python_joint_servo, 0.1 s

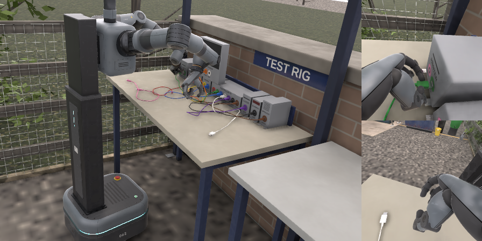R joints 84 110 -105 120 -86 102 45, 279 -437 991, 4 -47 -88, -97 19 -15, 18, tips 17 23 108, 26 71 109, 6 44 75, -13 40 67. L joints 94 33 -124 60 -107 58 -9, 722 217 882, 63 -8 -77, 5 -99 14, 3, tips 14 -32 108, 25 -57 110, 6 -46 63, -14 -43 56. Torso joints 678. Base. Camera -772 -1588 1568, 59 70 -41, 78 -62 7
right.servo_j([1.465, 1.921, -1.829, 2.093, -1.497, 1.778, 0.778])
right.gripper.move(0.018)
right.move_thumb(0.017, 0.023, 0.108)
right.move_index(0.026, 0.071, 0.109)
right.move_middle(0.006, 0.044, 0.075)
right.move_ring(-0.013, 0.040, 0.067)
left.servo_j([1.641, 0.568, -2.166, 1.051, -1.872, 1.018, -0.158])
left.gripper.move(0.003)
left.move_thumb(0.014, -0.032, 0.108)
left.move_index(0.025, -0.057, 0.110)
left.move_middle(0.006, -0.046, 0.063)
left.move_ring(-0.014, -0.043, 0.056)
torso.move(0.678)
base.move(0.000, 0.000, 0.000)

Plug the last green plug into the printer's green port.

right.servo_j([1.464, 1.915, -1.829, 2.088, -1.496, 1.778, 0.778])
right.move_thumb(0.017, 0.022, 0.108)
left.servo_j([1.623, 0.562, -2.156, 1.018, -1.859, 1.006, -0.185])
left.gripper.move(0.000)
left.move_thumb(0.020, -0.049, 0.100)
left.move_index(0.024, -0.041, 0.100)
left.move_middle(0.006, -0.045, 0.063)
left.move_ring(-0.014, -0.043, 0.057)
